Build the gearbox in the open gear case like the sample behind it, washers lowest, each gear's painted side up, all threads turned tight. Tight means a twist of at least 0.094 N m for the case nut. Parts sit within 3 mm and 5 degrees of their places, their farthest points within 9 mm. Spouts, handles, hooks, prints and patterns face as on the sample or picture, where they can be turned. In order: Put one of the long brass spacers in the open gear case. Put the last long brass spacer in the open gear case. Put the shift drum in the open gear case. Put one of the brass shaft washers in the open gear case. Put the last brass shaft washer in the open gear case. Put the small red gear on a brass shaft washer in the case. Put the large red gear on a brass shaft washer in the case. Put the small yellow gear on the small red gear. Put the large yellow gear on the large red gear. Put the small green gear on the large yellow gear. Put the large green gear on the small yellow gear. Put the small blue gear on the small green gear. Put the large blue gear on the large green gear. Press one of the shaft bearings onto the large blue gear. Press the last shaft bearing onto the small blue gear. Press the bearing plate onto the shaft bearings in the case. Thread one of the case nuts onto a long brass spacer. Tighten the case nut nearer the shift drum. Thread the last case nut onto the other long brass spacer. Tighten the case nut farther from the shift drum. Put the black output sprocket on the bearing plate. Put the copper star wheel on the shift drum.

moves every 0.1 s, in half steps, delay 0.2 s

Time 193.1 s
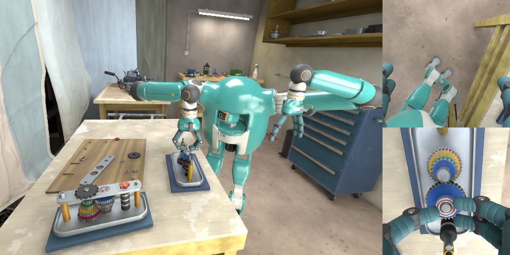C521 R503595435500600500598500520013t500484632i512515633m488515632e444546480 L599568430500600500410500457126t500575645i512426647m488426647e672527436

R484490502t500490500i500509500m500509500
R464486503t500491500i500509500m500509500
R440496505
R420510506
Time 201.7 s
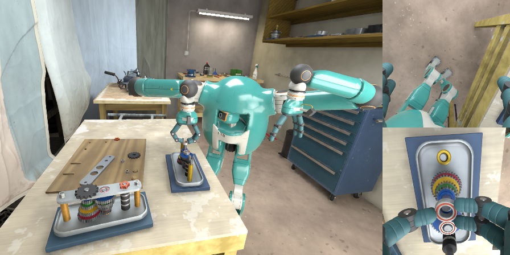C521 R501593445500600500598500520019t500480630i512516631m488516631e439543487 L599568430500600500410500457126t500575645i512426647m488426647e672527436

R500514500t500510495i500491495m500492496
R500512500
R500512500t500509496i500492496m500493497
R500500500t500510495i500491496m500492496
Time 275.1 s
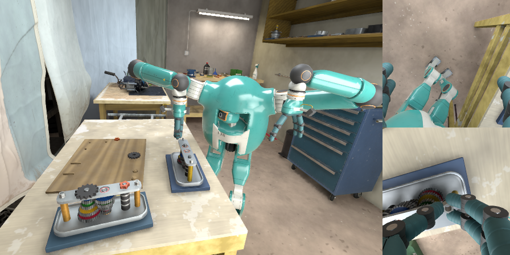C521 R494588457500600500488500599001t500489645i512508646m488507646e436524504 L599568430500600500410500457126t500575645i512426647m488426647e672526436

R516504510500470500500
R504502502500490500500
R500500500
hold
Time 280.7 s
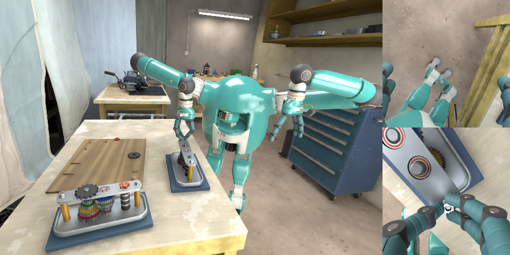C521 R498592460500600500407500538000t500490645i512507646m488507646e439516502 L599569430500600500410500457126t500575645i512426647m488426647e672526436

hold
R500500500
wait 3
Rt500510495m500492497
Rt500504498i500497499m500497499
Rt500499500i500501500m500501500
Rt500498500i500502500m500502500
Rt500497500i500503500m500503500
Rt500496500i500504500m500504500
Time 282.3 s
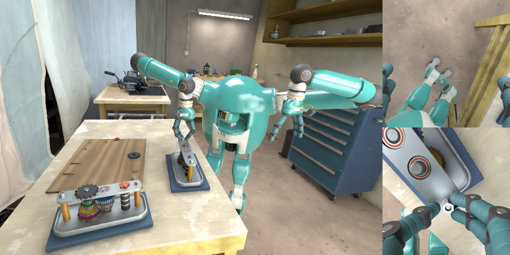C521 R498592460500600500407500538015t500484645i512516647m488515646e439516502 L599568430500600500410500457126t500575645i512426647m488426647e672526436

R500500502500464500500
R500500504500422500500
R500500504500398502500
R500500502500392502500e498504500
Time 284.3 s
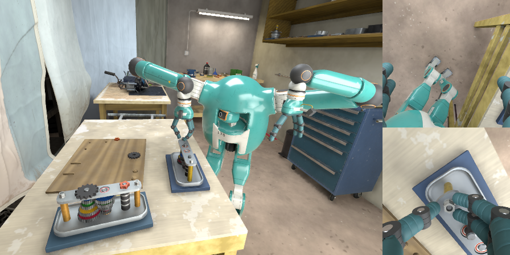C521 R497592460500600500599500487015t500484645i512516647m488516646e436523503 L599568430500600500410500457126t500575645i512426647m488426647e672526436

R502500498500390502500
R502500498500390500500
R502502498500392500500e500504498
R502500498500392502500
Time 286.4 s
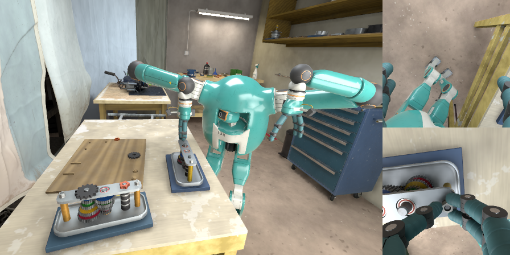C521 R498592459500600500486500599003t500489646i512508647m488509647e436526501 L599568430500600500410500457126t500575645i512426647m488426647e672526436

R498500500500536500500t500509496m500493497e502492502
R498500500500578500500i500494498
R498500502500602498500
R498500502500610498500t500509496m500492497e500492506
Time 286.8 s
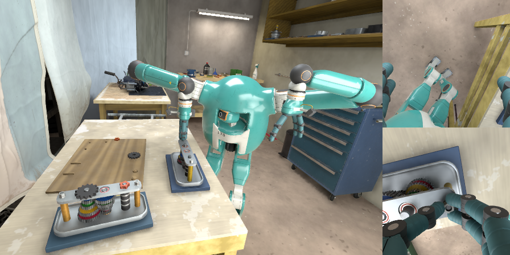C521 R497592459500600500514500599001t500490645i512507646m488509646e436525501 L599569430500600500410500457126t500575645i512426647m488426647e672526436

R498500502500610498500m500493498
R498500502500610500500t500510496i500494497m500492497
R498500502500610498500t500511495i500493496m500491496
R498500502500610498500t500512494i500492496m500490495e504488504
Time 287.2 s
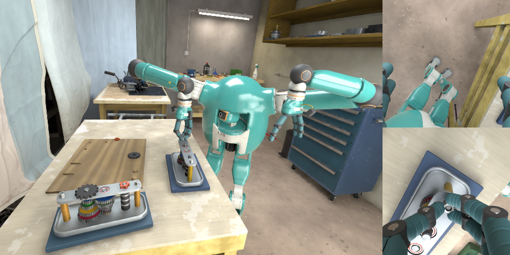C521 R497592460500600500581500559001t500490645i512507646m488508647e436524502 L599568430500600500410500457126t500575645i512426647m488426647e672526436

R498500502500610498500m500490496
R500500504500608500500
R500500502500608500500t500510495i500493497m500491496
R500500502500610498500t500508497i500494498m500492497
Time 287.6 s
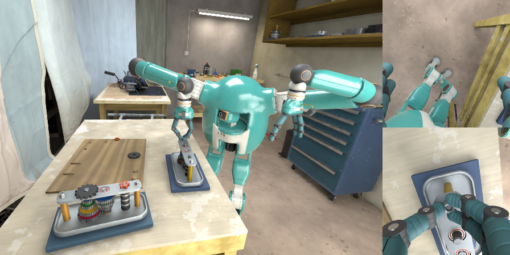C521 R497592460500600500598500482000t500490645i512507646m488508646e436522503 L599568430500600500410500457126t500575645i512426647m488426647e672526436

R502500502500610498500i500495498m500493497e502492502
R502500502500610498500t500509496i500493497m500492496
R502500502500610500500t500509496i500494497m500492497
R502500502500610500500e502490500
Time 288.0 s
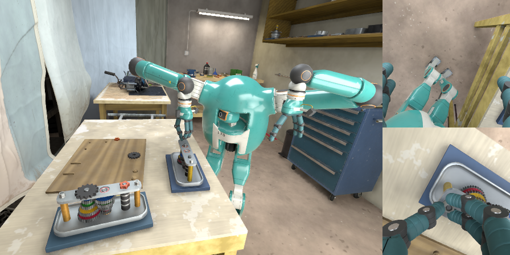C521 R497592461500600500555500417001t500490645i512507646m488508646e437521503 L599568430500600500410500457126t500575645i512426647m488426647e672526436

R502500500500608498500t500508497i500494498m500493498
R502500500500608498500t500509496m500492497
R502500500500610498500t500508497m500493497e504492500
R502500498500610498500
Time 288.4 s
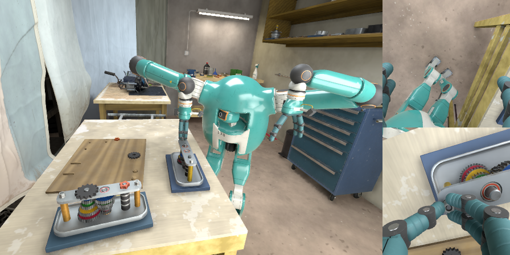C521 R498592461500600500479500402001t500490645i512508646m488508647e437520503 L599568430500600500410500457126t500575645i512426647m488426647e672526436

R502500498500610498500t500510496i500493497m500492496
R500500498500610500500t500509496i500495498m500493497
R500500498500610500500e504488498
R500500498500610498500i500494497
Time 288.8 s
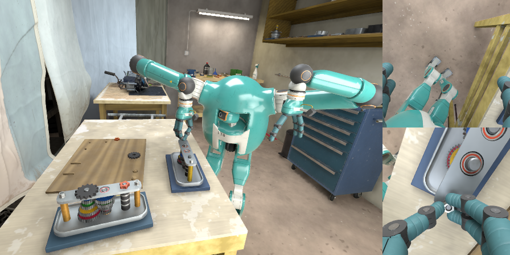C521 R498592460500600500415500448001t500490645i512507646m488508646e438518502 L599568430500600500410500457126t500575645i512426647m488426647e672526436

R500500498500610498500t500511495i500493497m500492497
R498500498500606498500t500510496i500494497
R500500500500572500500t500509496i500495498m500493497
R500500500500532500500t500510496i500494498e504492500
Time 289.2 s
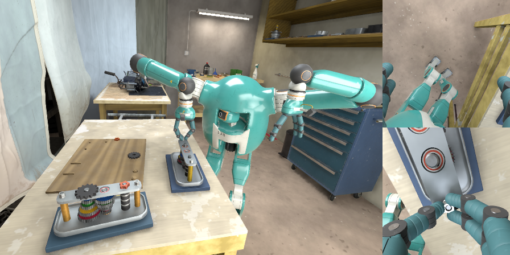C521 R498592460500600500403500525000t500490645i512507646m488508646e438517502 L599568430500600500410500457126t500575645i512426647m488426647e672526436

Rt500509496
Ri500495498
hold
hold
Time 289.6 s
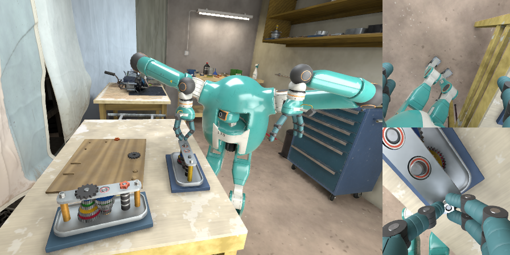C521 R498592460500600500407500538001t500490645i512507646m488508646e439516502 L599568430500600500410500457126t500575645i512426647m488426647e672526436

hold
R498500502
hold
Ri500494497
Rt500511495i500493497m500492497
Rt500512494m500491496
Rt500507497i500496498m500495498
Rt500501500i500499500m500499500
Rt500499500i500501500m500501500
Rt500498500i500503500m500503500
Rt500497500i500504500m500504500
Rt500495500i500507500m500506500
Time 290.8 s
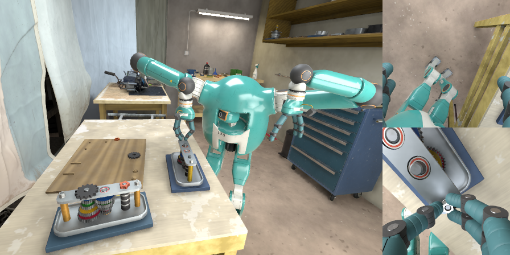C521 R498592460500600500407500538004t500487646i512508646m488509646e439516503 L599568430500600500410500457126t500575645i512426647m488426647e672526436

Ri500507500m500505500
Rt500498499
Ri500502500
hold
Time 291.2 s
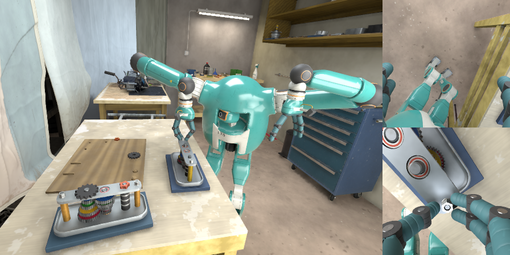C521 R498592460500600500407500538015t500483645i512516646m488515646e439516503 L599568430500600500410500457126t500575645i512426647m488426647e672526436

R500500500500484500500
R500500502500442502500
R500500502500406502500
R502500502500392500500
R500500502500390500500e498504502
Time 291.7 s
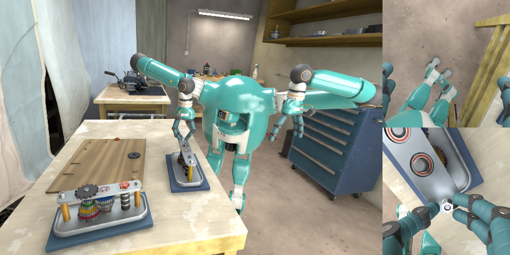C521 R498592460500600500401500511015t500483645i512516646m488515646e438517502 L599568430500600500410500457126t500575645i512426647m488426647e672526436

R498500504500392502500
R498500502500392502500
R498502502500390502500
R498500502500390500500e498504504
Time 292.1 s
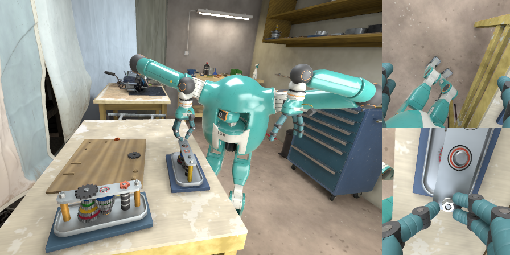C521 R498592461500600500423500436015t500483645i512516646m488515646e438519503 L599568430500600500410500457126t500575645i512426647m488426647e672526436

R498500502500390500500
R498500500500390502500
R496500500500390502500
R496500498500392502500e498502502
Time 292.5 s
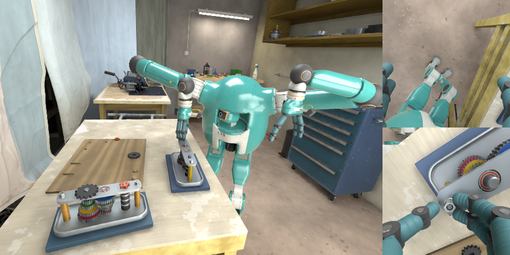C521 R497592461500600500493500400015t500483645i512516646m488515646e437520503 L599568430500600500410500457126t500575645i512426647m488426647e672526436

R496500498500392502500
R498500498500390502500
R498500498502390500500
R500500498502390500500e498502500
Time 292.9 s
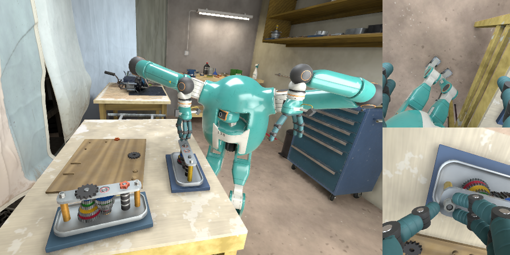C521 R497592461500600500567500426015t500483645i512516646m488515646e436521503 L599568430500600500410500457126t500575645i512426647m488426647e672526436

R500500498500390502500
R500500498498390502500
R500500498500392502500
R500500498500390502500e502502496
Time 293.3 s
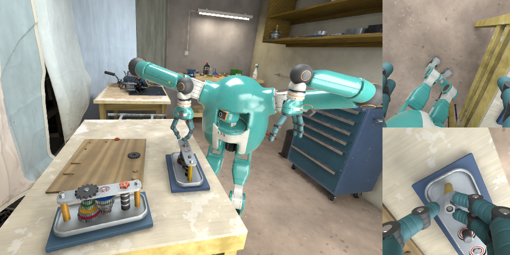C521 R497592460500600500600500497015t500483645i512516646m488515646e436523503 L599568430500600500410500457126t500575645i512426647m488426647e672526436

R502500496500390500500
R502500498500390500500
R502500498500392502500
R502500498500390502500e502502494
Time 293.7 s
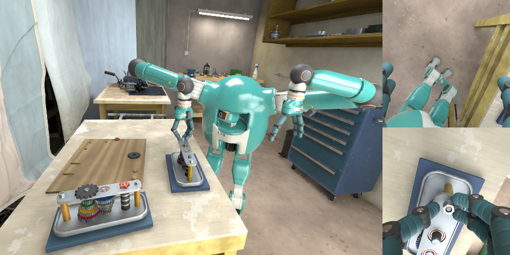C521 R497592460500600500571500570015t500483645i512516646m488515646e436524503 L599568430500600500410500457126t500575645i512426647m488426647e672526436

R502500498500390502500
R502500500500408502500
R502500500500448500500
hold
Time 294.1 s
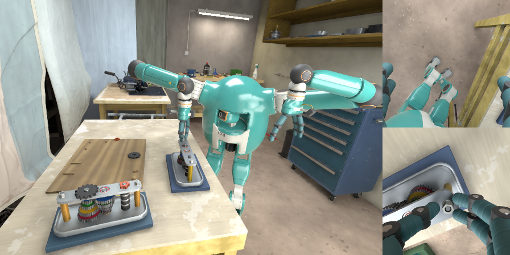C521 R497592459500600500500500600015t500483645i512516646m488515646e436525501 L599568430500600500410500457126t500575645i512426647m488426647e672526436

R500500500
hold
Rt500504500i500496500m500495500
hold
Rt500504500i500496500m500495500
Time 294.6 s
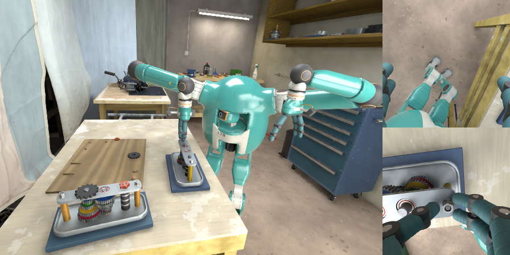C521 R497592459500600500486500599015t500483645i512516646m488515646e436525501 L599568430500600500410500457126t500575645i512426647m488426647e672526436

Rt500504500i500496500m500495500
Rt500504500i500496500m500495500
Rt500499500i500496500m500500499
Ri500496500m500501499
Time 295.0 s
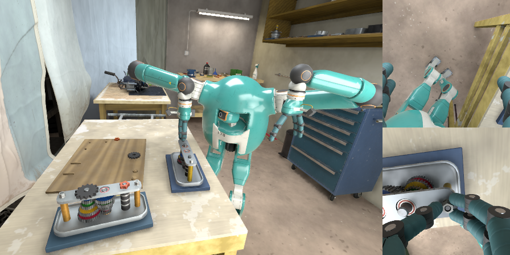C521 R497592459500600500486500599005t500488645i512511646m488510647e436525501 L599568430500600500410500457126t500575645i512426647m488426647e672526436

Ri500495500
Rt500502499i500499499m500498499
Rt500507498i500497498m500494499
Rt500510496i500495497m500492497
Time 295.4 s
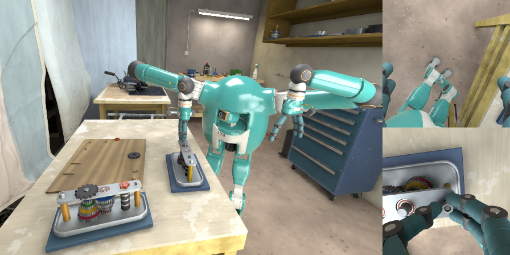C521 R497592460500600500486500599005t500487645i512507647m488510646e436525502 L599568430500600500410500457126t500575645i512426647m488426647e672526436

Rt500509497
R500500500500516500500i500495498
R498500500500558500500m500494498
R498500500500594500500e502490502
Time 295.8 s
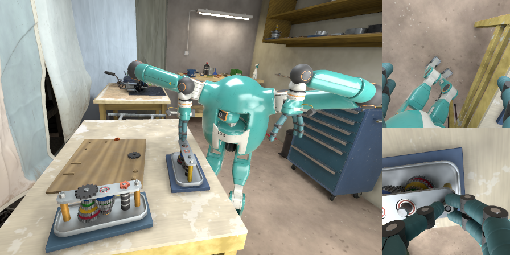C521 R497592459500600500496500600001t500489645i512506646m488509646e436525501 L599568430500600500410500457126t500575645i512426647m488426647e672526436

R498498502500608498500
R498498502500608498500t500508496i500494498m500492497
R498500502500608498500t500510495i500493497m500491496e500490506
R498500502500610500500t500511495i500493497m500490496
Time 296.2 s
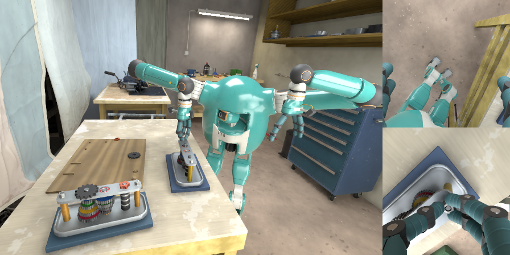C521 R497592460500600500560500580001t500489645i512506646m488509646e436524502 L599568430500600500410500457126t500575645i512426647m488426647e672526436

R498500502500610500500
R498500504500610498500i500492497
R498500504500610498500e500490508
R500500504500610498500
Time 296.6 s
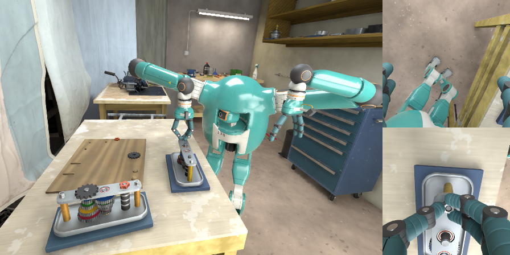C521 R497592460500600500599500512000t500490645i512506646m488509646e436523503 L599568430500600500410500457126t500575645i512426647m488426647e672526436

R500500502500608500500
R500500502500610500500m500489495
R500500502500610498500
R500500502500610498500e504490502
